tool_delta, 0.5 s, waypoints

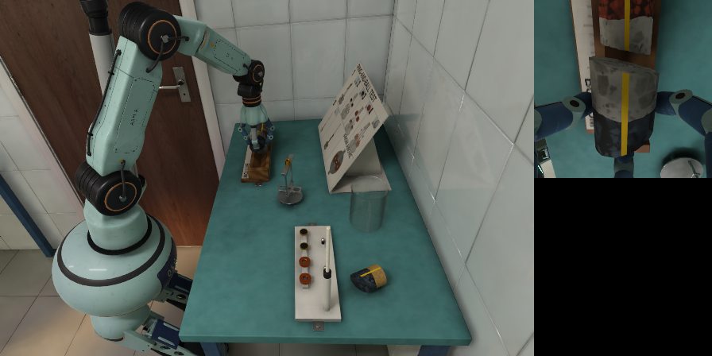R -91 624 1006, 0 100 -1, 84 0 -55, 41, tips 0 -33 146, 30 18 146, -15 10 142. Base. Camera 1545, -6 61 79, 100 9 0

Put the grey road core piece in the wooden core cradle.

R496503520500500500485t500519493i482477489m504497498 B500500500
